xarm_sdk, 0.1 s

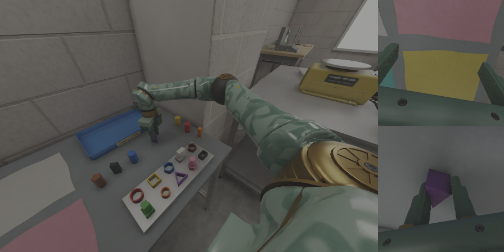R 612 -252 41, -1 0 -100, 51 -86 0, 27. L 451 296 180, -1 0 -100, -99 12 1, 110. Base. Camera 183 -60 458, 55 -54 -63, -70 -71 0
right.set_servo_cartesian([612.1, -252.3, 40.9, -179.8, 0.3, 30.4])
right.set_gripper_position(211)
left.set_servo_cartesian([451.2, 296.2, 180.0, 179.3, 0.2, -96.7])
left.set_gripper_position(850)
base.move(0.0, 0.0, 0.0)

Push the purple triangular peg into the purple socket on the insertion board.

right.set_servo_cartesian([612.7, -252.3, 55.2, -179.8, 0.2, 30.4])
right.set_gripper_position(1)
left.set_servo_cartesian([451.1, 296.1, 180.1, 179.3, 0.2, -96.7])
base.move(0.2, -0.1, 0.0)
